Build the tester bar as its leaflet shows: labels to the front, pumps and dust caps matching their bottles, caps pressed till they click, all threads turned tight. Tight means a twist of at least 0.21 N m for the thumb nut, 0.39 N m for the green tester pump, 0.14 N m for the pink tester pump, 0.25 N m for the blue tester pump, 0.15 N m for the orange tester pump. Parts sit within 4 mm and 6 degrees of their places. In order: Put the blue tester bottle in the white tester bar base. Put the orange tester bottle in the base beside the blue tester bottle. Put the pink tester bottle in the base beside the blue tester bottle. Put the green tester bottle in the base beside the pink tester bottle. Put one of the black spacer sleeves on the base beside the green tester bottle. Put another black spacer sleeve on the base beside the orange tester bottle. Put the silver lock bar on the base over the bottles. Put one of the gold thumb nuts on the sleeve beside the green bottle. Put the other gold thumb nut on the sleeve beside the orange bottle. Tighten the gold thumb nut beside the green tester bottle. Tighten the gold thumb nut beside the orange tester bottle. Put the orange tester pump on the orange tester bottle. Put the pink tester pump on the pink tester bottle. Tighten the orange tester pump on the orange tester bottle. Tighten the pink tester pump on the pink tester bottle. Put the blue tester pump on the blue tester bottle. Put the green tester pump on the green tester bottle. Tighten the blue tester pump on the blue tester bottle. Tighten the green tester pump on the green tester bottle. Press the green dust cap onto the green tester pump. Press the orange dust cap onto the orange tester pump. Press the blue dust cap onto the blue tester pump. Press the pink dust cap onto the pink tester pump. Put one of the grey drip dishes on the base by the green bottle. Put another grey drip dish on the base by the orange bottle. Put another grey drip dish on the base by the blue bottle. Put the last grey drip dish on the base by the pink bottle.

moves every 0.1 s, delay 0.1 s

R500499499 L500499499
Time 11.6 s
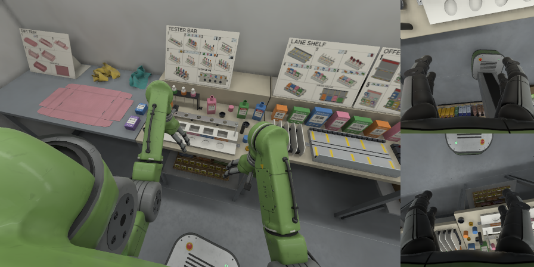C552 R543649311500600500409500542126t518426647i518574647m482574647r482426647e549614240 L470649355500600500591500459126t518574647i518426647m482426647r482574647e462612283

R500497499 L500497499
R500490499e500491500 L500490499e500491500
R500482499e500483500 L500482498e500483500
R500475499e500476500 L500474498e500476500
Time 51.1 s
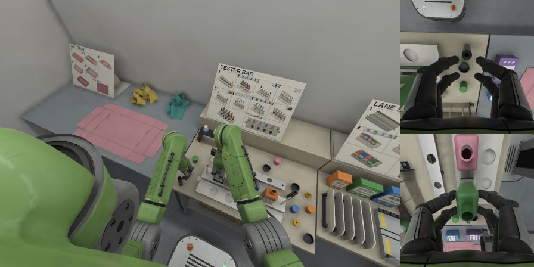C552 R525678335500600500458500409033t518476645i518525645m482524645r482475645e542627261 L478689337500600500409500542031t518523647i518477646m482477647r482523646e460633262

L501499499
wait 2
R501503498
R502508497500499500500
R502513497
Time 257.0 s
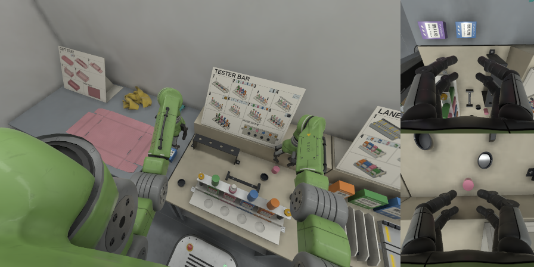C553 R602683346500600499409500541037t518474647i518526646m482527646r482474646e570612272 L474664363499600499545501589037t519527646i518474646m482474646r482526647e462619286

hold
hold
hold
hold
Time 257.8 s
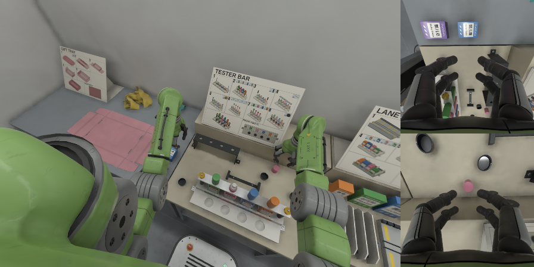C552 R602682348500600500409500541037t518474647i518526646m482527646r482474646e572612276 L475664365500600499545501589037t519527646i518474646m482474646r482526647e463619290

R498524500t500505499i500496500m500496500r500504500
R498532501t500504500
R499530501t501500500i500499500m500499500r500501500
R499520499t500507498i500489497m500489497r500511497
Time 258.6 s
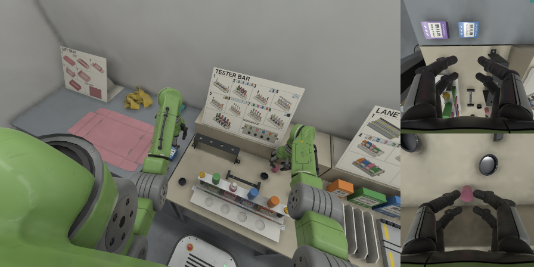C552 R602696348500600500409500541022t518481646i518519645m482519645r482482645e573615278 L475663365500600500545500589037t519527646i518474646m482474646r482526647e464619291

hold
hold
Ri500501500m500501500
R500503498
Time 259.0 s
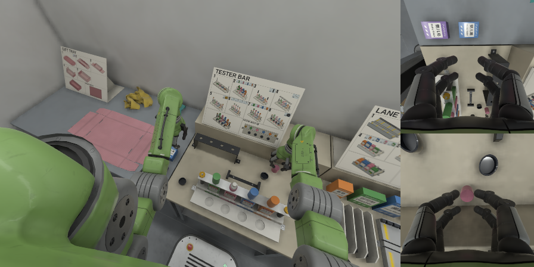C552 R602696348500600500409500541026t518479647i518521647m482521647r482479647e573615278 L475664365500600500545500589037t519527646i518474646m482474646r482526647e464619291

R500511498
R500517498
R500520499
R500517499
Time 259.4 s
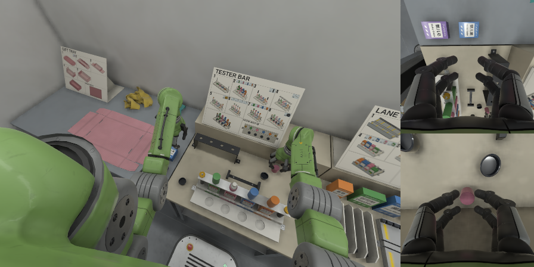C552 R602700348500600500409500541027t518479647i518521647m482521647r482478647e573616280 L475663365500600500545500589037t519527646i518474646m482474646r482526647e464619291

R500510499
R500503498
hold
hold
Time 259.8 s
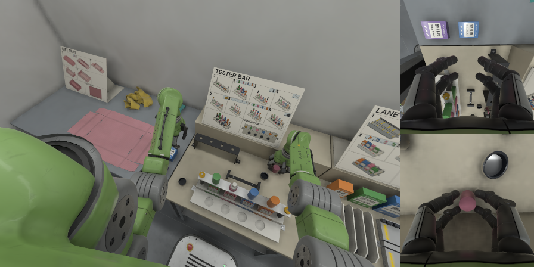C552 R602705348500600500409500541027t518479647i518521647m482521647r482478647e574616281 L475664365500600500545500589037t519527646i518474646m482474646r482526647e464619291

hold
hold
Rt500506500i500494500m500494500r500506500
Rt500511500i500489500m500489500r500511500
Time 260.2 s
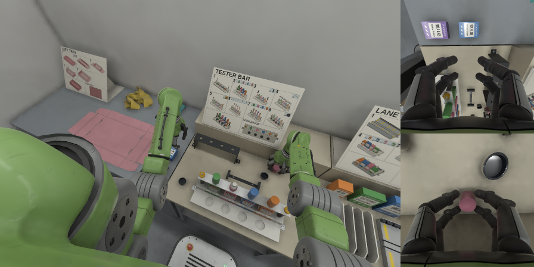C552 R602705348500600500409500541027t518479647i518521647m482521647r482478647e574616281 L475663365500600500545500589037t519527646i518474646m482474646r482526647e464619291

Rt500504499i500494498m500494498r500506498
Rt500501500i500498500m500498500r500502500
Rt500502499i500498499m500498499r500502499
Rt500507498i500493498m500492498r500508498
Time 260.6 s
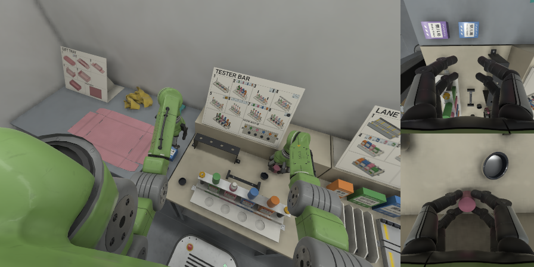C552 R602705348500600500409500541014t518485647i518515646m482515646r482485647e574616281 L475663365500600500545500589037t519527646i518474646m482474646r482526647e464619291

Rt500510497i500488496m500487496r500513496
Rt500510497i500486495m500486495r500514495
R497493497
R491483494m500490496
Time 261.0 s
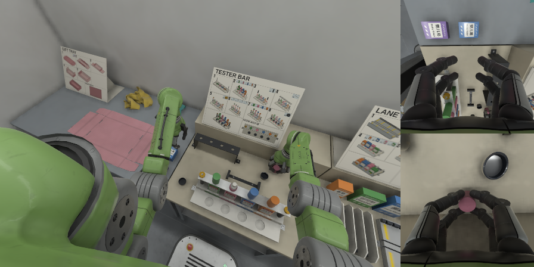C552 R602705348500600500409500541007t519489646i518512646m482511646r482489646e574616281 L475663365500600500545500589037t519527646i518474646m482474646r482526647e464619291

R481473488
R469466481
R459463476
R454463474
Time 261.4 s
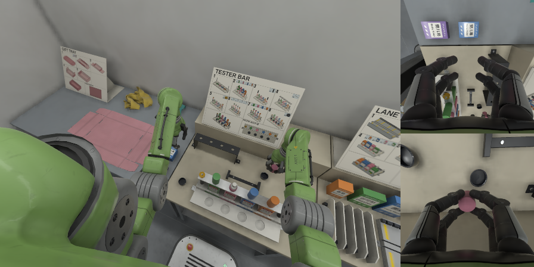C552 R592693343501600501409500541007t519489646i518512646m482511646r482489646e567620272 L475663365500600500545500589037t519527646i518474646m482474646r482526647e464619291

R453465474
R453466474
R453466474
R453465473
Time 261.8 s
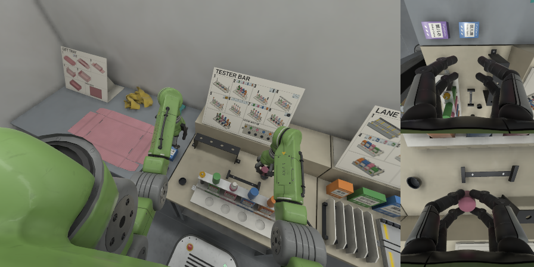C552 R573678333501600502409500542007t519489646i518512646m482511646r482489646e558622258 L475664365500600499545500589037t519527646i518474646m482474646r482526647e464619291

R453465473
R453465473
R452467473
R452470472
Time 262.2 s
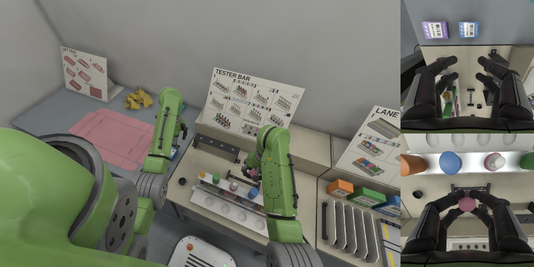C552 R554664323501600502409500542007t519489646i518512646m482511646r482489646e551620248 L475663366500600500545500589037t519527646i518474646m482474646r482526647e464619292

R457482476
R468499482
R482509489
R493508494
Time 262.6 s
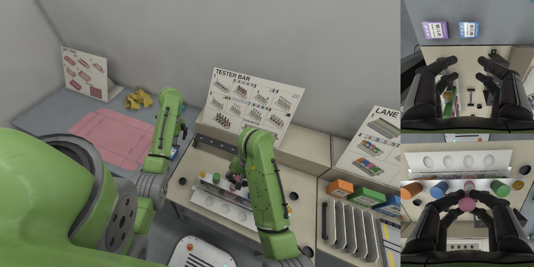C552 R538659315501600501409500542007t519489646i518512646m482511646r482489646e548618241 L475663366500600500545500589037t519527646i518474646m482474646r482526647e464619292

R499504498
hold
hold
hold
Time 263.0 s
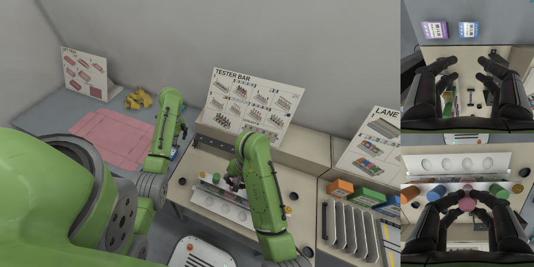C552 R537661314500600500409500542007t519489646i518512646m482511646r482489646e547619240 L475664366500600500545500589037t519527646i518474646m482474646r482526647e464619292

R500504499t499512494i501481491m501484493r501517492
R499509499500499501500t499515493i501478489m501481491r501520490e500502499
R499514499i501478489m501481491r501520490
R500516499500500500500t499515493i501478489r501521490
R501514499i501478489m501481490r501521490
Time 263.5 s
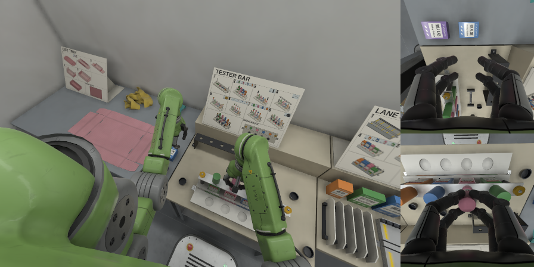C552 R537664314499600500409499541005t519490646i518511646m482510646r482489646e548620240 L475664366500600500545500589037t519527646i518474646m482474646r482526647e464619292

R500509499t499514493i501479489m501481490r501520490
R500507498
R500507498i501479489m501482491r501520490
R501509498
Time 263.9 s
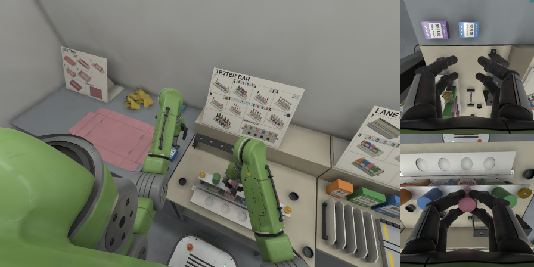C552 R537669314500600500409500541005t519490646i518511645m482510645r482489645e548623240 L475664366500600500545500589037t519527646i518474646m482474646r482526647e464619292

R501511498t498515492i501478489m501481491r501521489
R500506499i501477488m501480490r501522489
Rt498515492i501476488m501479490r501523489
Rt498516491i501475486m501477488r501524487
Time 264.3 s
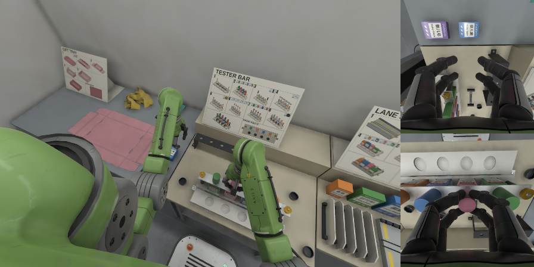C552 R537670315500600501409499541004t519491645i518511645m482510645r482490645e548624240 L475664366500600500545500589037t519527646i518474646m482474646r482526647e464619292

Rt498517491i501474486m501476488r501525487
Rt499513493i501480490m501482491r501519490 L500500499500499500500m500501500r500499500
Rt500504498i500493497m500493497r500507497 L501502497500492500500t500499500m500500501r500501500
Rt500499500i500501500m500501500r500499500 L502504495500484500500m500499500r500501500
Rt500499500 L504506493500475500500m500499500
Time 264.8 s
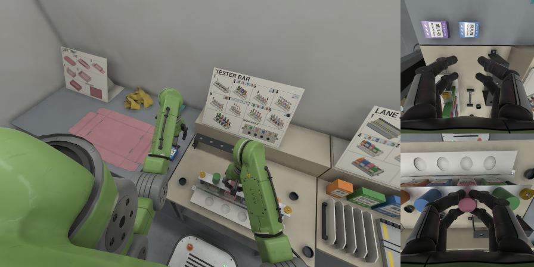C552 R537670315500600501409499541005t520490645i518511645m482510645r482489645e548624240 L475664366500600500541500591037t519527646i518474646m482474647r482526647e464619292

R501504497t500498500i500502500m500502500r500499500 L505508491500469500500
Rt500498500i500502500m500502500r500498500 L505509490500465500500
R501501498t499494500i500506500m500506500r500494500 L504509491500465500500r500499500
R500490498t499490501i500509501m500509501r500491501 L504510490500465500500
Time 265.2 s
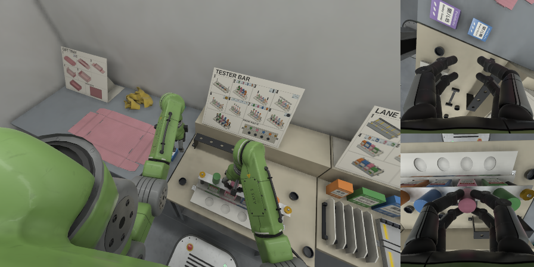C552 R537671314500600500409500541010t520488645i518514645m482513645r482487645e548624240 L477668362500600500500500600036t519526646i518474646m482474647r482527647e464619288

R503478498t499491501i500510501m500511501r500491501 L504509490500466500500
R516470498t499496501i500505501m500507501r500495501 L504508491500471500500
R533471498i500501501m500502501r500499501 L503506494500477500500
R548481498 L502504495500486500500
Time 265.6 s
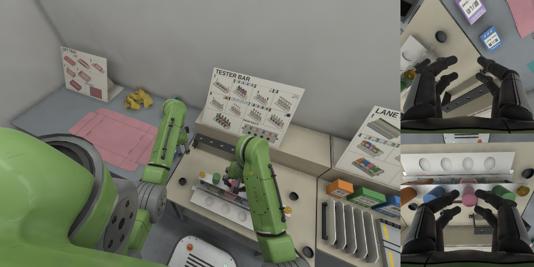C552 R539664314500600500409500541029t519478646i518523646m482523646r482478646e548620239 L478672359500600500454500589036t519526646i518474646m482474647r482526647e464619284

R557493498 L502501498500493500500
R561499497i500499500m500499500
R562500497
R562500497
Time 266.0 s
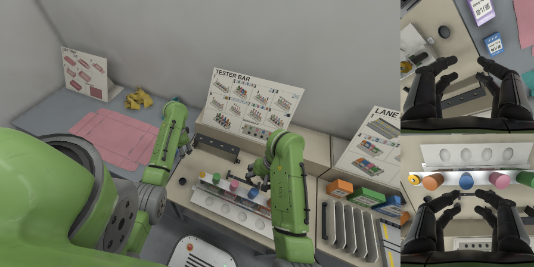C552 R561659313499600500409499541028t518479646i518522647m482522647r482479647e552617239 L479673358500600499442500581036t519526646i518474646m482474647r482526647e464618283

R561500495
R560501488
R558503480
R556504474 L500499498
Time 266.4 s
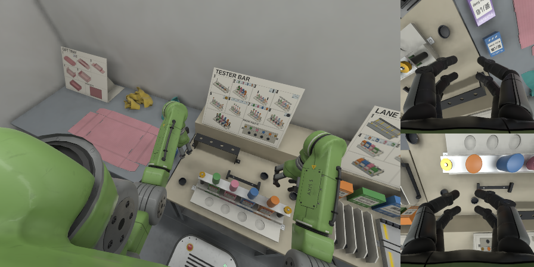C552 R586659310499600500409499541027t518479647i518522647m482522647r482479647e558615241 L479673358500600499442500582036t519526646i518474646m482474647r482526647e464618283

R554505470e512505496
R552506468e513505497
R552506468e515503498
R551505470
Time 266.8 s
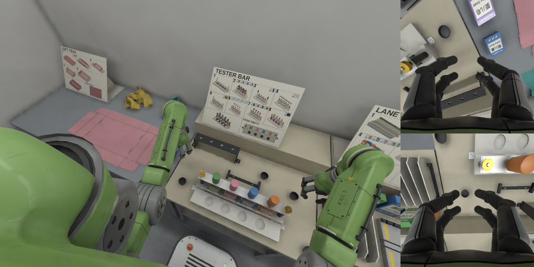C552 R609661299499600500409499541027t518479647i518522647m482522647r482479647e563615240 L479672358500600500442500582036t519526646i518474646m482474647r482526647e464618283

R547505472
R536503478
R524502485
R512501492
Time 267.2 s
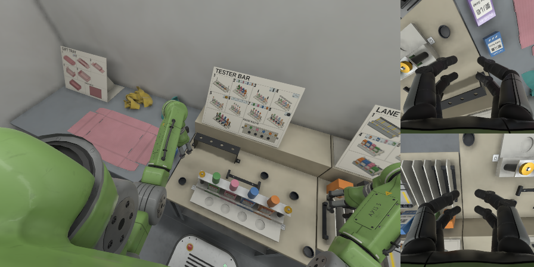C552 R627663287499600500409499541027t518479647i518522647m482522647r482479647e569615239 L479672358500600499442500582036t519526646i518474646m482474647r482526647e463618283

hold
Re499497500
R499499499
hold
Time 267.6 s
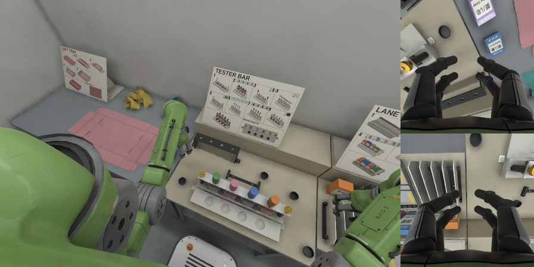C552 R631663285500600500409500541027t518479647i518522647m482522647r482479647e571615239 L479672358500600499442500582036t519526646i518474646m482474647r482526647e463618283

hold
hold
hold
L500500500
hold
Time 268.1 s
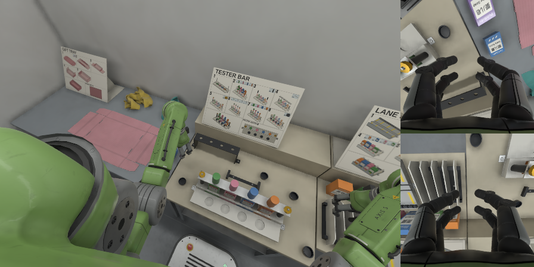C552 R631664285500600500409500541027t518479647i518522647m482522647r482479647e570615239 L479673358500600499442500582036t519526646i518474646m482474647r482526647e463618283

hold
hold
B496498500
B485494500
B470487500
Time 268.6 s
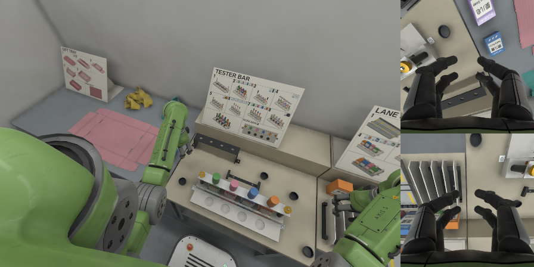C552 R631664285500600500409500541027t518479647i518522647m482522647r482479647e570615239 L479673358500600499442501582036t519526646i518474646m482474647r482526647e464618283

B459483499
B455481499
B459483499
B470487500
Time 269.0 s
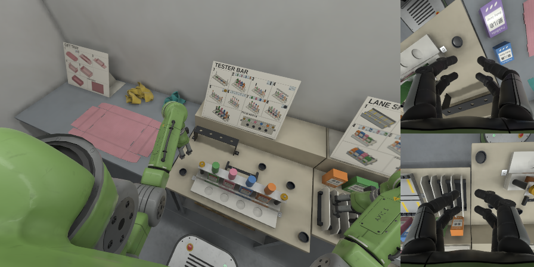C552 R630664284500600500409500541027t518479647i518522647m482522647r482479647e570615238 L479673357500600499442501582036t519526646i518474646m482474647r482526647e463618281

B486494500
hold
hold
hold
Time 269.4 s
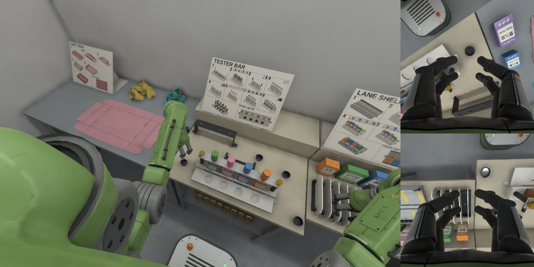C552 R631664288500600500409499541027t518479647i518522647m482522647r482479647e571615243 L479672360500600500442500582036t519526646i518474646m482474647r482526647e464619288

hold
L499495492
hold
hold
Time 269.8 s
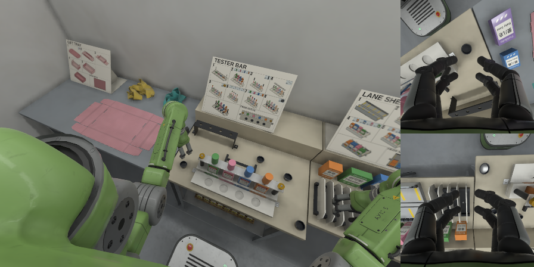C552 R630664285500600500409500541027t518479647i518522647m482522647r482479647e570615238 L479673357500600499442501582036t519526646i518474646m482474647r482526647e463618282

hold
hold
hold
L498512499500496500500
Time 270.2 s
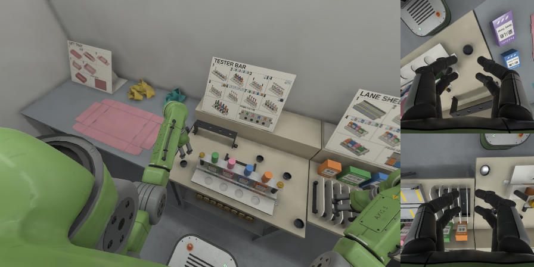C552 R631664286500600500409500541027t518479647i518522647m482522647r482479647e571615240 L479673358500600499442500582036t519526646i518474646m482474647r482526647e464618284

L497525497500490500500
L497541496500485500500
L497550498501483500500
L497548499501486500500
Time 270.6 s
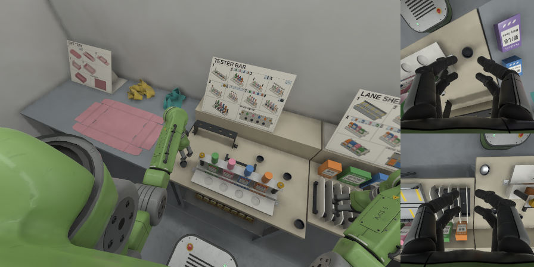C552 R631664285500600500409500541027t518479647i518522647m482522647r482479647e570615239 L478682358500600499433501574036t519526646i518474646m482474647r482526647e463622283

L498537500501491500500
L499521500
L499509499
hold
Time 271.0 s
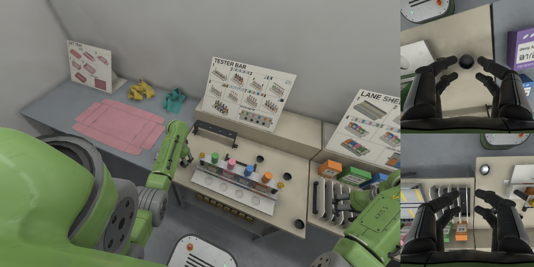C552 R631664285500600500409500541027t518479647i518522647m482522647r482479647e570615239 L478698358500600499423501564036t519526646i518474646m482473647r482526647e463627283

hold
hold
hold
hold
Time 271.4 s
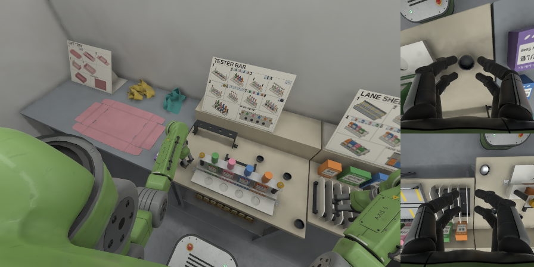C552 R631664285500600500409500541027t518479647i518522647m482522647r482479647e570615240 L478699358500600500423500564036t519526646i518474646m482473647r482526647e463627283

hold
hold
L499500498
hold
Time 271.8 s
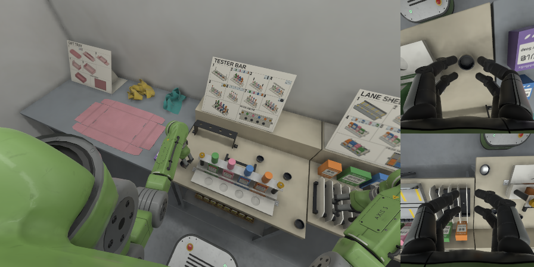C552 R631664285500600500409500541027t518479647i518522647m482522647r482479647e570615239 L478699358500600500423500564036t519526646i518474646m482473647r482526647e463627283

L499499499
L499499500
hold
L500504500
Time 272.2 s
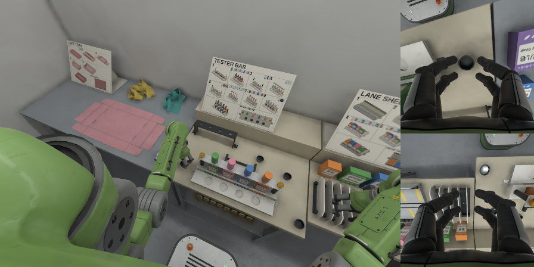C552 R631664285500600500409500541027t518479647i518522647m482522647r482479647e570615239 L478699358500600500423500564036t519526646i518474646m482473647r482526647e463627283

L502510501500499500500
L502515501
L501517501
L501515500
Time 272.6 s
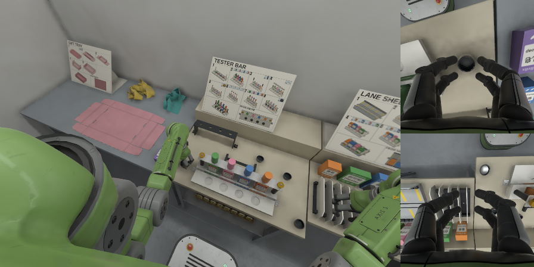C552 R631664285500600500409500541027t518479647i518522647m482522647r482479647e570615239 L478703358500600499422500563036t519526646i518474646m482473647r482526647e464628284

L500509499501500500500
hold
hold
hold
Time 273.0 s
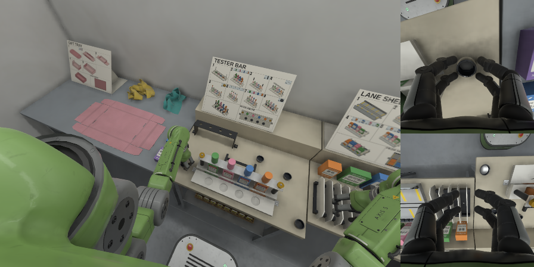C552 R631664285500600500409500541027t518479647i518522647m482522647r482479647e570615239 L478707358500600500422500563036t519526646i518474646m482473647r482526647e464629284

R495506511t500495500i500504500m500504500r500495500 L499500498t500495500i500505500m500506500r500494500
R491512525 L499500497t500490500i500511500m500511500r500490500
R486520540 Lt500497499i500504499m500505499r500495499
R483524550 Lt500499500i500501500m500501500r500499500
